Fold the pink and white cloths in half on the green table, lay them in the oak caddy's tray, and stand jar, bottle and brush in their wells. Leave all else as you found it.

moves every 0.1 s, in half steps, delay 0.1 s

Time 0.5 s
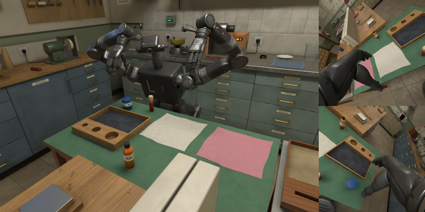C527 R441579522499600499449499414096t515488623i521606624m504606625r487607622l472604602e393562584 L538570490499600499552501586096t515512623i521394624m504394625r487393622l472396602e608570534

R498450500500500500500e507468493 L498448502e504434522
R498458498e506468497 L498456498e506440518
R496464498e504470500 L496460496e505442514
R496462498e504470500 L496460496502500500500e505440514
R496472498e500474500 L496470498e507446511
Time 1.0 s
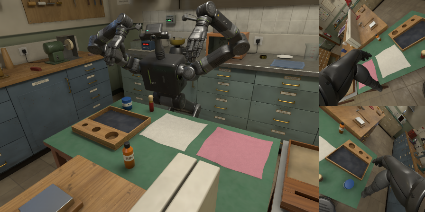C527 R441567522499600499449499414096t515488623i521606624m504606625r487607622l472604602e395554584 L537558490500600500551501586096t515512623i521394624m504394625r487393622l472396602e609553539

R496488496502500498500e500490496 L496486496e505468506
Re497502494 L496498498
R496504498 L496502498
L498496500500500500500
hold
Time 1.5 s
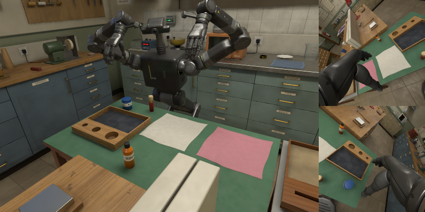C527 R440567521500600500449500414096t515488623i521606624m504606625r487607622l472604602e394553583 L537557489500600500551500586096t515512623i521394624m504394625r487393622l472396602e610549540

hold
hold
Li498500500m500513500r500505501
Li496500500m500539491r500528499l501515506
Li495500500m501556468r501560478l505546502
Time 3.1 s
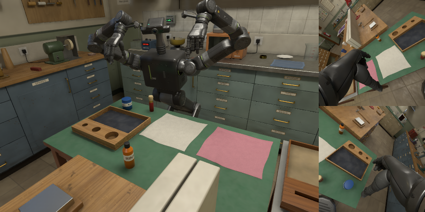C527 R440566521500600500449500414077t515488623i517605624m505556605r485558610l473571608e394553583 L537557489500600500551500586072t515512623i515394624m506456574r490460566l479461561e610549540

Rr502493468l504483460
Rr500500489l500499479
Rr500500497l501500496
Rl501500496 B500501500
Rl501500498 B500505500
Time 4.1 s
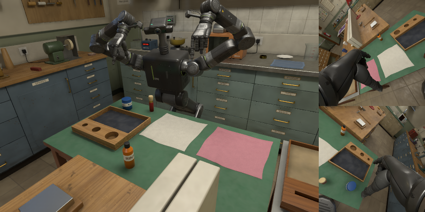C527 R448567516501600500448500414072t515488623i515605624m506544575r490540566l479539560e404553577 L544557484500600500552500586072t515512623i515394624m506456574r490460566l479462560e620549533

B503547497
B503552496
B503556496
B503560496
B503562496
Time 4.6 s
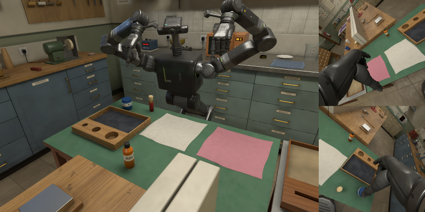C527 R470566501500600500447500415072t515488623i515605624m506544575r490540566l479539560e428553562 L566557467500600500553500585072t515512623i515394624m506456574r490460566l479462560e642549515

B503564495
B503565495
B503566496
B503563496
B503562496
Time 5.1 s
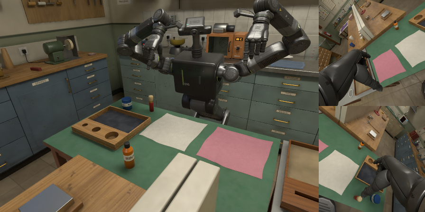C527 R497566482500600500446500416072t515488623i515605624m506544575r490540566l479539560e456553544 L593557447500600500554500584072t515512623i515394624m506456574r490460566l479462560e670549493

B503560495
B502556496
B502551496
B502546497
B502540497
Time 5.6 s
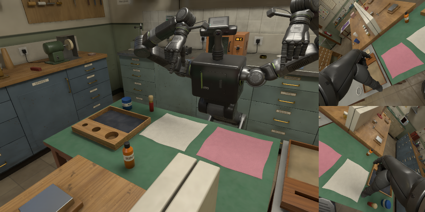C527 R521566465500600500444500417072t515488623i515605624m506544575r490540566l479539560e479553529 L616557428499600500556500583072t515512623i515394624m506456574r490460566l479462560e692549475

B502534498
B502527498
B501520499
B500512499
hold
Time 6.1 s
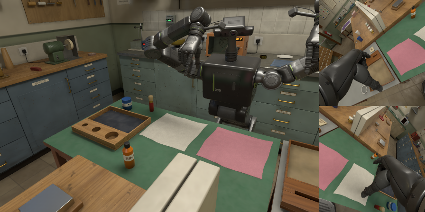C527 R533567457500600500444500417072t515488623i515606624m506544575r490540566l479539560e490553522 L627557419500600501556500583072t515512623i515394624m506456574r490460566l479462560e703549466

L497496506
hold
hold
hold
hold
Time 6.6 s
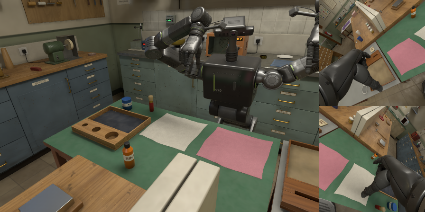C527 R532566457500600500444500417072t515488623i515606624m506544575r490540566l479539560e490553521 L627557420500600500556500583072t515512623i515394624m506456574r490460566l479462560e703549466

hold
hold
hold
R506518495t500505501i500495501e500498502 L490520499t500495501i500505501
R511540487500498500500t500511501i500490501e500496504 L481546492500502500500t500489502i500510502
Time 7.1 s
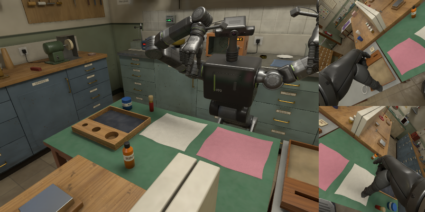C527 R533567457500600500444500417072t515488623i515605624m506544575r490540566l479539560e490553521 L627557419500600500556500583072t515512623i515395624m506456574r490460566l479462560e703549466

R516562480t500512501i500488501e501494506 L471574485t500488501i500512501
R520572476500496500500t500513500i500487500e500502498 L464586483500504500500t500487500i500513500
R522582474t500512500i500488500 L460594483t500490500i500511500
R522586474500496498500i500490501m500500499r500500499l500500499 L460596483500504500500t500499500i500501500
R522586474t500503500i500498500m500499500r500500499 L460594481500504500500t500490500i500511500m500500498r500500499l500499499
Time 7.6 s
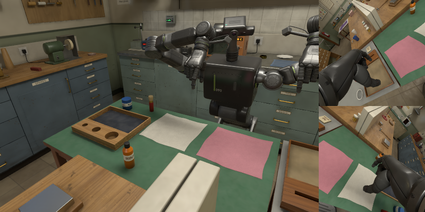C527 R538585451500600500446500416043t515507624i516586625m506544574r490540566l479539560e490556519 L619578415500600501558499581045t515494625i516413625m506456574r490460566l479462560e704555459

R524586474500496500500t500505500i500495500 L460596483500504500500t500498500i500502500m500501500r500501500l500499500
R526584472t501515499i501485498m500500498r500501498l501500498 L460594483498504500500t500497500i500503500r500500501
R526586472500496500500t500503500i500497500m500501500r500500501l501500500 L460596483498504500500t500495500i500505500r499500500
R524586474t499497500i499505500r500500501l500500501 L460596481498504500500t500499500i499500500r500499500
R524586474498496500500m500500501 L460596481500504500500m500499500
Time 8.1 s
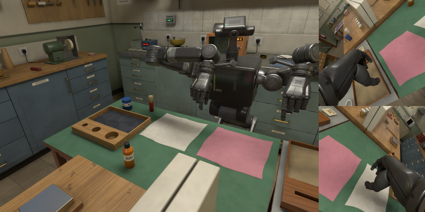C527 R544607443500600501448501414028t516516624i516576625m506544574r490540565l479539559e492565508 L609603410501600501561499579035t515489625i515420626m506457574r490460566l479461560e699556451

R522584474498496500500t500496500 L460594483i500496500
R522582476 L462592483498502500500
R520574478500498498500e511550467 L465586485498504500500
R518564480500496498500 L469576487r500501500
R513552487 L475558488500502502500
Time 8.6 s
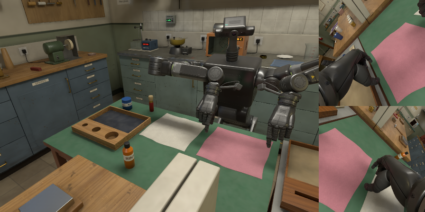C527 R550629436501600501451501413037t515511624i515583625m506544574r490540566l478539560e495577500 L600627405501600501564499577038t515490625i515417626m506456574r490459566l479461560e687554440

R509538491 L479544492
R506520495 L488522497
L496506500498500500500
hold
hold
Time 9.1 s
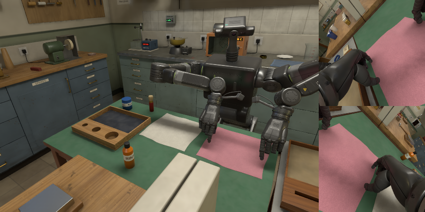C527 R552636434501600501452501412037t515511624i515583625m506544574r490540566l478539560e496580498 L596636403501600501564499576039t515490625i515417626m506456574r490460566l479461560e683555436

hold
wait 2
R498496504
L498494504
R498496504
hold
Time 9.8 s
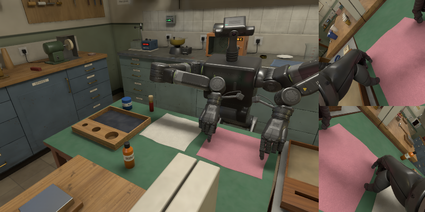C527 R552635434501600501452501412037t515511624i515583625m506544574r490540566l478539560e496580498 L596635403501600500564499577039t515490625i515417626m506456574r490460566l479461560e683555436

L500498502
hold
L500500502
R498510504498500502500 L498512502500502500500
R497522506 L496522502500504500500
R497524506 L496522502
R498514504500502500500 L498512502
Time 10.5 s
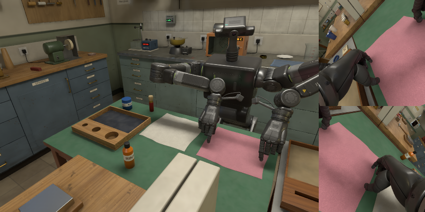C527 R551638434500600500452500412037t515511624i515583625m506544574r490540566l478539560e496581498 L596639403501600501566499575039t515490625i515417626m506456574r490460566l479461560e682557435

R500508504 L498506504
R500504504 L500504504
R500506504 L500508504
R500508502t500499500
hold
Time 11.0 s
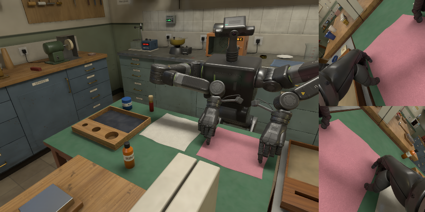C527 R551640435500600500451500413037t515511624i515583625m506544574r490540566l478539560e496582498 L596640403500600500566500575039t515490625i515417626m506456574r490460566l479461560e682557434

Rt500498500
hold
Rt501498501
hold
Ri501501501
hold
Rt501503500i501495500 Lt500496500i500505500
Ri500496500
Rt500504500
Ri500495500
R498510504
R498510504502500500500 Lt501501500i501501500
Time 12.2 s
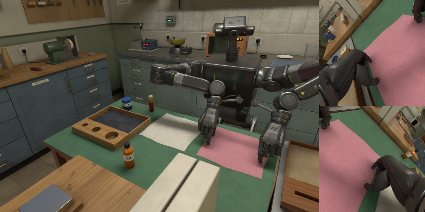C527 R551640434500600500451500413036t514511625i515582626m506544574r490540566l478539560e496582497 L595640403500600500566500575038t514490625i514417625m506456574r490460566l479461560e682557434

Lt501496500i501505500m500500499l500500499
Rt501504500i501500500 Lt501491499i502509499m500500497r500500498l500500498
Lt501487499i502513499r500500497l501500497
Rt501503500i501497500 Lt501487499i502513499m500500497r500500497
Rt501507499i501491499m500500498r500500498l501500498 Lt501487499i501512499m500500497r500500497l501500497
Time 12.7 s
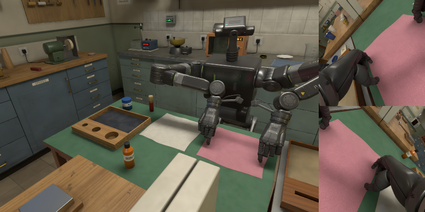C527 R551640435500600500451500413036t515512625i515583626m506544574r490540566l478539560e496582497 L596640403500600500566500575030t515485624i516423625m506456571r490460563l479460557e682557434

Rt501512499i501486499m500500497r500500497 Lt501488499i501511499m500500497r500500497
Rm500500497l501500497 Lt501488499i501511499m500500497r500500497l500500498
Rt501513499i501487499m500500497r500500497 Lt501487499i501509499m500500497r500500497l500500498
Rt501513498i501488498m500500497r500500497l501500497 Lt501486498i500508499m500500497l500500498
Rt501513498i501489498m500500497r500500497 Lt501486498i500506499m500500497r500499497l500499498
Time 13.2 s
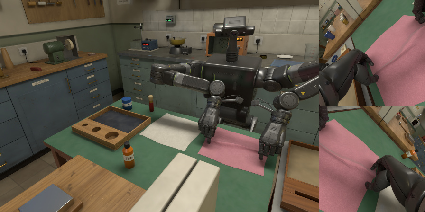C527 R551640435500600501451501413025t515517624i516571625m506544570r490540562l479539556e496582497 L596640404501600501566499575019t514480624i517436624m506456566r491461559l479460554e682557434

Rt501514498i501492498m500500497r500500497l500500498 Lt501486498i500505499m500500497l500499498
Rt501513498i500494499m500500497r500500497l500500498 Lt501486498i500504499
Rt501513499m500500497l500500498 Lt501485497i500503499m500499498r499499499l500499499
Rt501513498i500497500m500500497r500501498l500501498 Lt502485497i500503499l500499499
Rt501514498i500498500 Lt501501501i499493503m500501511r500500509l500502508
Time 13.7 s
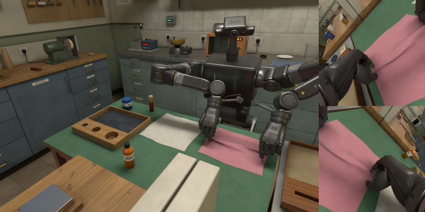C527 R552640435501600502451502413018t514520624i516561623m507544565r491540558l479539553e496582497 L596640404501600501566499575008t515472623i516442622m506455563r490459557l478459551e681557434

Rt502515498i501497500m500501498l500501499 Lt500505501i499495503
Ri500497500r499501499l500501499 Li499498502
Rt502515498 Li499501501
Rt502516497i500497499r499501499l500501499 Li499501501
R498500500500500500500r500502499 L498500500i500502501
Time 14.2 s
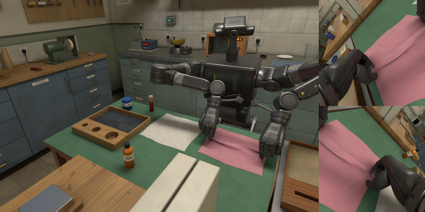C527 R552640435501600502451502413013t515523624i516558623m507545563r490541556l478541551e496582497 L596640403500600500566500575011t515475624i516442625m507457574r490460566l478461560e681557434

Rt501515497 L498500500i500503501
Rt501509498i500498500 Li500504500
Ri500498500 Li500504500
Rt500502500i500498500 Li500504500
Rt500502500i500497500 Li501505499
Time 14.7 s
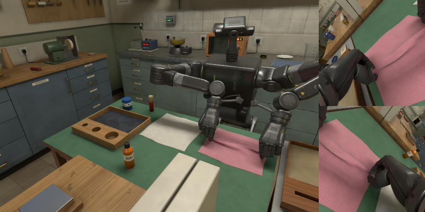C527 R552640435501600502451502413000t516538621i517555622m507545563r490543556l478541551e496582497 L595640403500600500566500575010t515477624i516446626m507457574r490460566l478461560e681557434

Rt500503500i500497500 Li501506498
R498500502t500503500i501496499 Lt501496500i501504499
R500504502t500504500i501495499 L500504504t501492499i501506498m500500499r500500499l501500499
R500506502t500504499 Lt501488498i502510496m500500497r500500497l501500497
Rt500505499 L500504502t501486497i502512495
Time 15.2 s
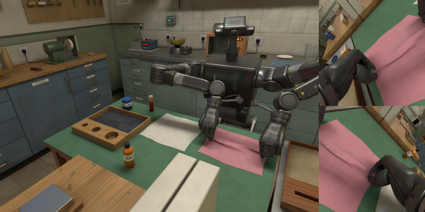C527 R552640435501600501451502413000t516539622i517554623m507545563r490543556l478541551e496582497 L595640404501600500566499575002t514473624i518455623m507457573r490460565l479461559e681557434

Ri501494498 Li501507497m500500497r500500497l501500497
Lm500500497r500500497l501500497
Rt500505498 Lm500500497
R500502502t500507498i501492498 L498500500t502487497i502508497m500500497r500500497l500500498
R502486504t500509497i501491497 L500484502t502485496i502509496m500500497r499500497l500500498
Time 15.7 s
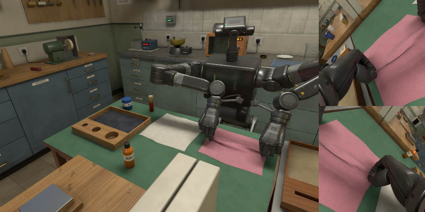C527 R552640435501600502451502413000t516539622i517554624m507545563r490543556l478541551e496582497 L596640404501600501566499575000t514472624i518457623m507457568r491460560l479461554e681557434

R505468506i501490496 L501466506m500500497
R507452509498500500500t501510497i502489496 L503452512t502483496i502511495m500500497r500499498l500499498
R509446513 L508444517r500499498
R512438519 L510436521t502482495m500499498l500499499
R514430523t501511496 L514430525i502512494r500499499l500499499
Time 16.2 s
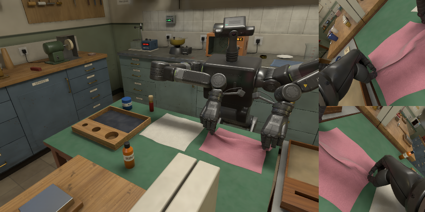C527 R554629437501600501451501413000t516539623i517554624m507545563r490543556l478541551e497576499 L597629406501600500566499575000t515470624i518457623m507456564r490459557l479460552e686553440

R516426525i502488495 L514428527m500499499
R516426525 L516426527m500499499r500498499l500499499
R516428525 L516426527500500500500
R514434523 L514432523r499499499l500499500
R507456513 L505458512
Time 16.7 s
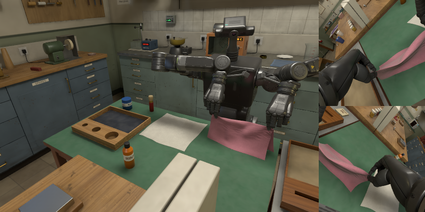C527 R558611443501600501451501413000t516539623i517554624m507545563r490543556l478541551e499566501 L601611412500600500566500575000t515470624i518456623m507455563r490457556l478458551e694552449

R496486498 L494488497
R480530476 L480530476
R468562459 L470562458
R461576449 L463576449
R461574447 L461572447
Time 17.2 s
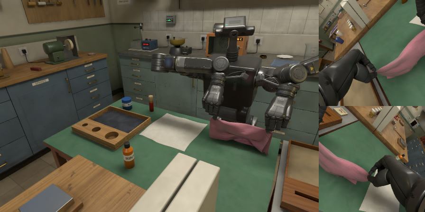C527 R553619436501600502451502413000t516539623i517554624m507545563r490543556l478541551e497571500 L596619405501600501566499575000t515470624i518456623m507455563r490457556l478458551e686550443

R461568449 L461566449
R464562453 L464560453
R470550460 L468548459
R475540468 L475538466
R480530474 L477530472
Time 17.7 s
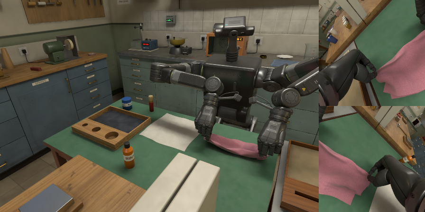C527 R544634424501600502451502413000t516539623i517554624m507545563r490543556l478541551e496581498 L588634393501600501566499575000t515470624i518456623m507455563r490457556l478458551e672551433

R482526478i501489495 L482524476i502511494
R489512487t500506498i501494498m500500502r500499502l500499501 L489512487t501487497i500504498m500501503r500501502l500501501
Rt499498500i499502500m500499504r500498506l501498505 L496502496t501493499i499491501m500501506r500501504l501502506
R500498502t499493501i499507501m500499509r500499506l501497506 Lt501498500i498484502m500501510r500502508
Rt499493501i498508501m500499506r500499504l501499507 Li498484501m500500506r500501505
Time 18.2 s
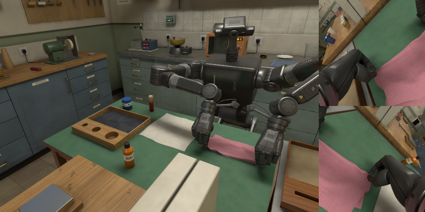C527 R542638420501600501451501413000t516537623i516556624m507544567r490541561l479539555e496583497 L585638389500600501566499575000t515466624i517448624m507456569r490459560l478460555e668553430

Ri499506501r500500502l500500504 Li498489501m500500505
Rm500500502r500500502l500500503 Li499496501r500500502l500500502
Rr500500502
Rm500500502r500500502 Li500501500m500500501r500500502
Rm499500502r500500502 Lr500500502l501500501
hold
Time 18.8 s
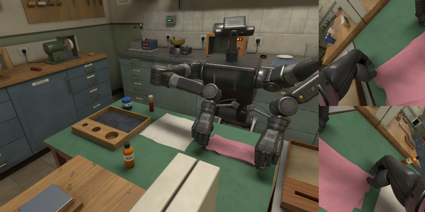C527 R542638420501600501451501413005t515532624i515562625m506543574r490540566l479539560e496583497 L585638389500600500566499575005t515467624i515439625m507456574r490459566l479461559e668553430

Rr500499501
Rm500500501 Ll500501501
Rt500499500i500501500 Lt500502500i500499500
R495484510t500493500i500507500 L497486510t500507500i500493500
R490464521t500488500i500512500 L492466521t500512500i500488500
R478452542t500484500i499516500 L478454542t500516500i500484500e503490508
R464452567t500484500i499515500 L464454567t500516500i500484500e498496502
R453458584 L457462584e490500497
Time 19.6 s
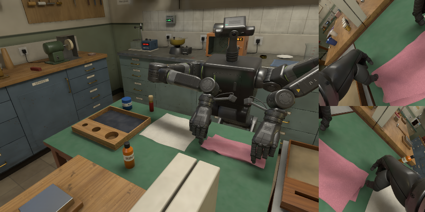C527 R538630428501600501451501413030t515516624i515578625m506543574r490540566l479539560e491579503 L581630397500600500566500576030t515484624i515422625m507456574r490459566l478461560e668551431

R450462589i500505500 L454464590e481500494
R452466589500500500500 L454468588e471496493
R452468591 L454468588e463494491
R454470588 L456470588e457498488
R453470586 L455470586e454506482
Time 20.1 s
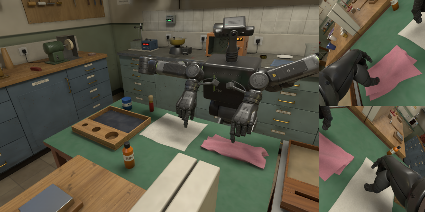C527 R525622450501600500451500413038t515510624i515583625m506543574r490540566l479539560e478576525 L569622419500600500565500576038t515490624i515417625m507456574r490459566l478461560e661550430

R460474572 L464474571e457506486
R471480555 L473480553e465502491
R483488534 L485488531e478502496
L495494514e490502497
hold
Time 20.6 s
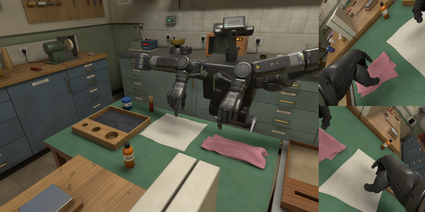C527 R519618463501600501451501413038t515510624i515583625m506543574r490540566l479539560e473576539 L563618431501600500565499576038t515490624i515417625m507456574r490459566l478461560e653550428

L502498500
hold
hold
hold
B501495500
B503483500
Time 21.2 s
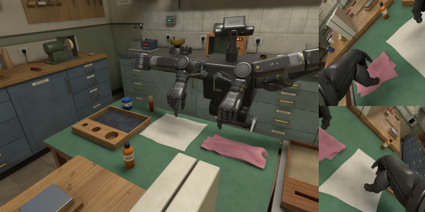C527 R519618462501600501451501413038t515510624i515583625m506543574r490540566l479539560e472575539 L563618431500600500566499575038t515490624i515417625m507456574r490459566l478461560e653550428

B505467500
B508454500
R489500509 B509447500
B509448500
B508454500
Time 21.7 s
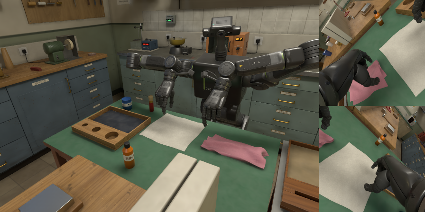C527 R498618472501600501451501413038t515510624i515583625m506543574r490540566l479539560e451575549 L543618440501600500566499575038t515490624i515417625m507456574r490459566l478461560e631550438

B505467500
B503483500
hold
hold
hold
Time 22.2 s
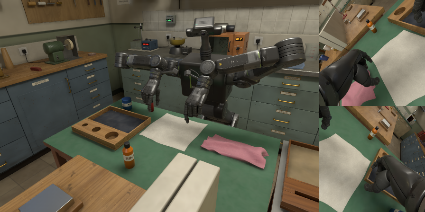C527 R488618476501600501451501413038t515510624i515583625m506543574r490540566l479539560e443575552 L533618445501600500566499575038t515490624i515417625m507456574r490459566l478461560e624551441

hold
hold
hold
hold
hold
